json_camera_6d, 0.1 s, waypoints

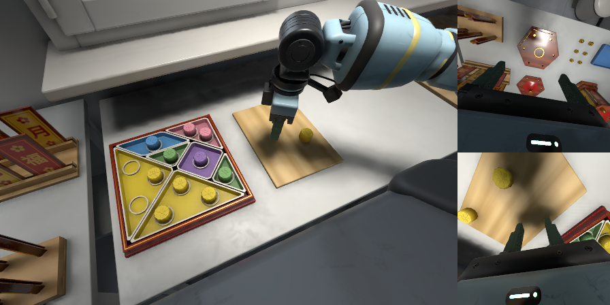R 116 -62 509, 0 57 82, -21 80 -56, 43. L -618 127 91, 0 57 82, -92 32 -22, 110. Base. Head -23 55. Camera 456, 0 -57 -82
{"right": {"position": [0.116, -0.062, 0.509], "rotation": [0.977, 0.176, -0.120, -0.213, 0.802, -0.559], "gripper": 0.043}, "left": {"position": [-0.618, 0.127, 0.091], "rotation": [0.390, 0.754, -0.528, -0.921, 0.320, -0.223], "gripper": 0.110}, "base": [0.000, 0.000, 0.000], "head": [-0.401, 0.958]}

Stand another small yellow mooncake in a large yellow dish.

{"right": {"position": [0.196, -0.073, 0.529], "rotation": [0.977, 0.170, -0.129, -0.213, 0.795, -0.567], "gripper": 0.043}, "left": {"position": [-0.617, 0.128, 0.093], "rotation": [0.390, 0.754, -0.529, -0.921, 0.319, -0.224], "gripper": 0.110}, "base": [0.000, 0.001, 0.000], "head": [-0.383, 0.958]}
